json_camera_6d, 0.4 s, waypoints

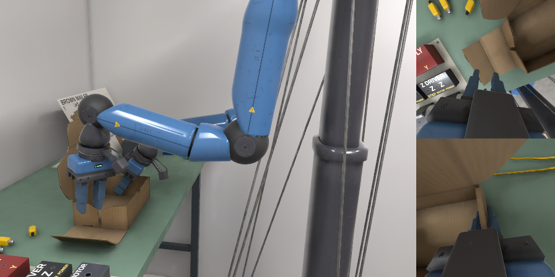R -277 161 1199, -57 77 27, 12 -26 96, 13. L -273 152 872, -16 94 31, 70 -11 70, 30. Base. Camera 478, 3 -97 -24
{"right": {"position": [-0.277, 0.161, 1.199], "rotation": [-0.813, -0.580, -0.056, 0.116, -0.255, 0.960], "gripper": 0.013}, "left": {"position": [-0.273, 0.152, 0.872], "rotation": [-0.693, -0.333, 0.640, 0.703, -0.113, 0.702], "gripper": 0.030}, "base": [0.000, 0.000, 0.000]}

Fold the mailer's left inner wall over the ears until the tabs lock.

{"right": {"position": [-0.278, 0.167, 1.203], "rotation": [-0.797, -0.600, -0.064, 0.127, -0.270, 0.954], "gripper": 0.005}, "left": {"position": [-0.313, 0.195, 0.821], "rotation": [-0.969, -0.232, 0.089, 0.158, -0.299, 0.941], "gripper": 0.030}, "base": [0.000, 0.000, 0.000]}
